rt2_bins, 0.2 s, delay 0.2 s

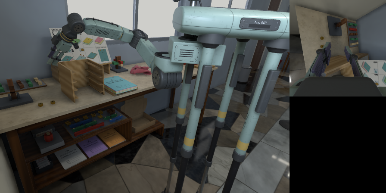R 829 -104 278, 66 -11 -74, 50 -67 55, 41. Base. Camera 300 802 521, 3 -91 -42, -100 -6 6

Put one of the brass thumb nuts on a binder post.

0 135 126 122 130 143 128 168 128 128 128
